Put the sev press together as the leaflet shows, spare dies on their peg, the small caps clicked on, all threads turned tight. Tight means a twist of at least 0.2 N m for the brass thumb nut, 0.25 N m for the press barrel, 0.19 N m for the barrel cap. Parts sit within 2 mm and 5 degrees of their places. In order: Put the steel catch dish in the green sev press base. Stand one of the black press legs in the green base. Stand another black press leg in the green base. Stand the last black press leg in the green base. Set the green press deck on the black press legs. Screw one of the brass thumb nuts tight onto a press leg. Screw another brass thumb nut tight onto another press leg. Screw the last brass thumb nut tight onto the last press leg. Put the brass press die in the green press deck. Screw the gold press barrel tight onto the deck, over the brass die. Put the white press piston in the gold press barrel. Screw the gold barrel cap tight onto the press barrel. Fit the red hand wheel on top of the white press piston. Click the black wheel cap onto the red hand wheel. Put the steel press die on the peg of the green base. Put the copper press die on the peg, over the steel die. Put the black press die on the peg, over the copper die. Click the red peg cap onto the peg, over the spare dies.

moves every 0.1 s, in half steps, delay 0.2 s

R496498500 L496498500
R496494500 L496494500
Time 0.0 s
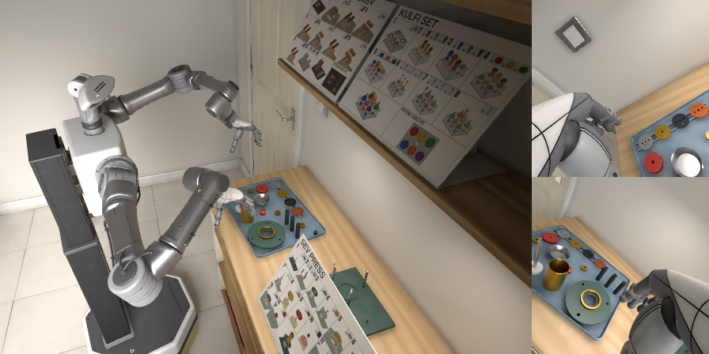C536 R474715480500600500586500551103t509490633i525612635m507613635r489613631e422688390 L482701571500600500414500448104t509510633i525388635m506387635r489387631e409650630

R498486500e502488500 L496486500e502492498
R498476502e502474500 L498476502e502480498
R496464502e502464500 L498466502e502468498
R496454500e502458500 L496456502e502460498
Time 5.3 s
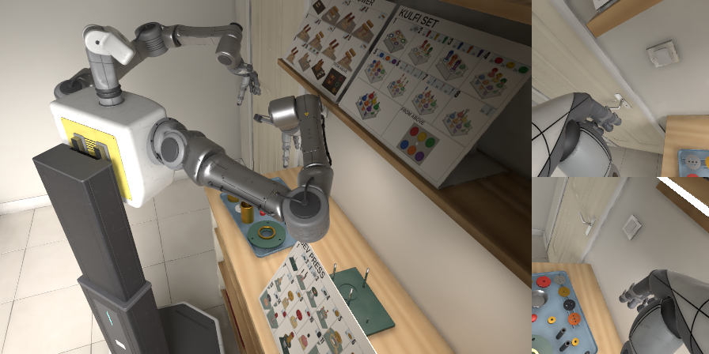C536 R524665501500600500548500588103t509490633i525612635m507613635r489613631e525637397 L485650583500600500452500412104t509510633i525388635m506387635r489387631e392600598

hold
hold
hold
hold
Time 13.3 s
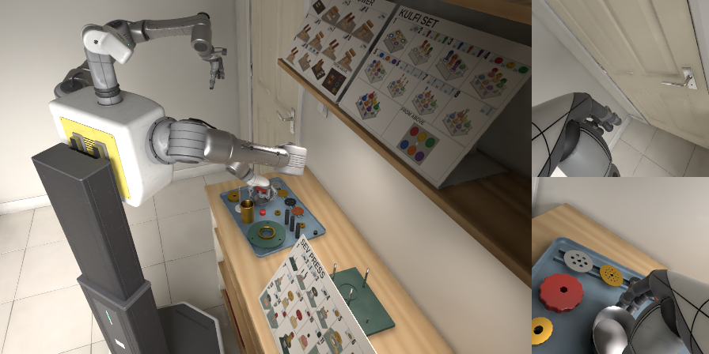C536 R498763564500600500599500514067t512509634i526592635m507593635r490544569e523672503 L449650623500600500485500401104t509510633i525388635m506387635r489387631e358600609

R539422435500520500500t500509500m500495500r500500497
R549436417500524500500t500509500r500500497
R557456406497528501500t500509500r500501497e541472424
R560470401497530501500t500509500r500501497
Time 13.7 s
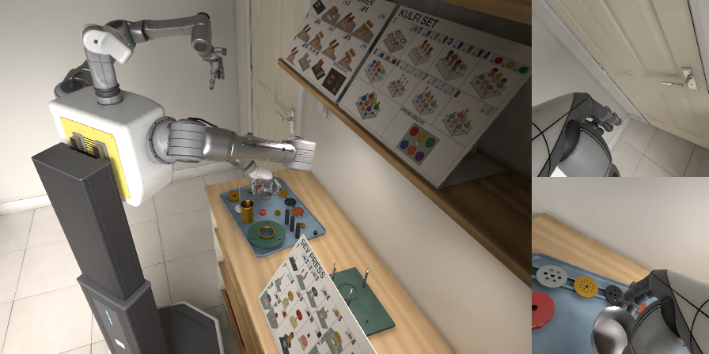C536 R502749557500600501600500506067t512509634i525592635m507593635r490544565e531663498 L449650623500600500485500401104t509510633i525388635m506387635r489387631e358600609

R561480399498532499500t500509500
R561484399498532499500t500509500r499501498
R561488399498532499500t500509500
R561488399498532499500t500509500r500502499
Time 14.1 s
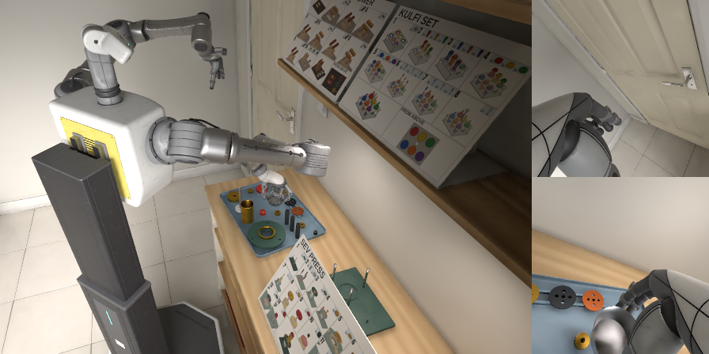C536 R514742537500600501599500486067t512509634i525592635m507593635r490545562e539657480 L449650623500600500485500401104t509510633i525388635m506387635r489387631e358600609

R561488399498530499500t500510500
R560486401499530502500t500510500
R560486401499532502500t500509500
R560486401498532499500t500509500
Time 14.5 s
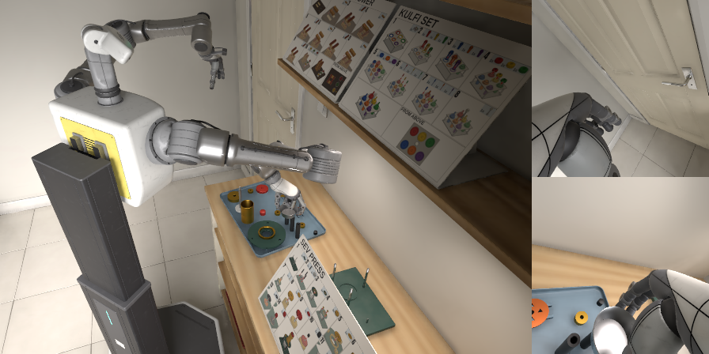C536 R528739517500600500593500464067t512509634i525592635m507593635r489547560e543649462 L449650623500600500485500401104t509510633i525388635m506387635r489387631e358600609

R560486401498530499500t500509500
R558486400498530499500t500509500
R560486401500532500500t500509500
R560486401500532500500t499509500
